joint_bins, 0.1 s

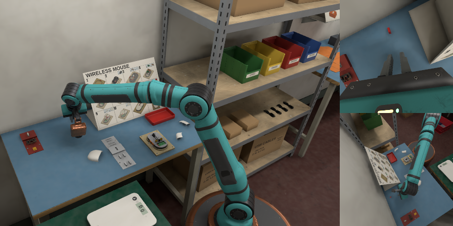R joints -15 24 81 -21 63 -120, 929 162 866, 32 -25 -92, -60 -80 1, 20. Camera -23 1036 1829, 36 -73 -58, -87 -49 8

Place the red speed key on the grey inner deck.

128 128 129 127 126 128 46
